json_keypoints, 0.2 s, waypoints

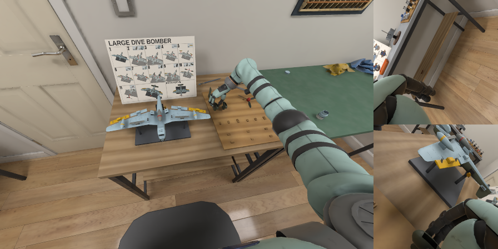R 590 -259 868, -1 0 -100, -3 100 0, 12, tips 13 24 105, 20 49 105, 5 48 106. L 147 555 903, -21 -1 -98, -15 -99 5, 81, tips 13 10 103, 18 -89 104, 3 -90 105. Base. Camera 148 -14 1338, 59 -13 -80, -18 -98 3
{"right": {"points": [591.4, -258.8, 987.5, 590.5, -274.9, 867.5, 589.6, -242.8, 867.5], "thumb": [12.6, 24.1, 105.0], "index": [20.0, 49.3, 105.2], "middle": [5.2, 48.1, 105.7]}, "left": {"points": [172.9, 557.0, 1020.6, 139.8, 505.8, 905.7, 154.8, 605.2, 901.1], "thumb": [12.7, 10.3, 103.3], "index": [17.8, -89.1, 104.3], "middle": [3.4, -89.5, 105.2]}, "base": [0.0, 0.0, 0.000]}

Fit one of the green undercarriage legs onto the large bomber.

{"right": {"points": [591.5, -259.2, 993.8, 590.4, -269.2, 873.8, 589.8, -249.2, 873.8], "thumb": [13.7, 36.3, 101.9], "index": [19.1, 42.2, 103.9], "middle": [5.2, 46.8, 104.2]}, "left": {"points": [173.0, 556.9, 1020.7, 139.8, 505.7, 905.8, 154.8, 605.1, 901.2]}}
